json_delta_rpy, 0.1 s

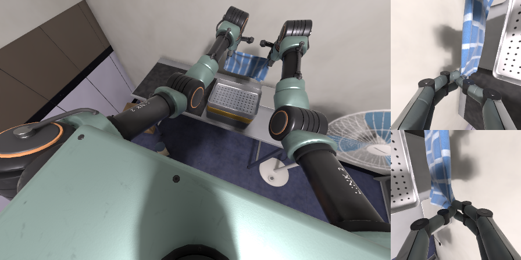R 824 -97 1160, 65 0 -76, 76 1 65, 0, tips 0 -8 144, 12 1 146, -12 2 146. L 825 99 1161, 66 0 -75, -75 0 -66, 0, tips 0 8 144, 12 0 145, -12 -2 145. Base. Camera 115 24 1573, 42 17 -89, 37 -93 0

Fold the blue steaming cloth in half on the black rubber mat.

{"right": {"position": {"x": 2.5, "y": -0.3, "z": 0.7}, "rotation": {"roll": -0.1, "pitch": -0.7, "yaw": 0.0}}, "left": {"position": {"x": 2.0, "y": -0.1, "z": 0.2}, "rotation": {"roll": -0.1, "pitch": -0.6, "yaw": 0.0}}}
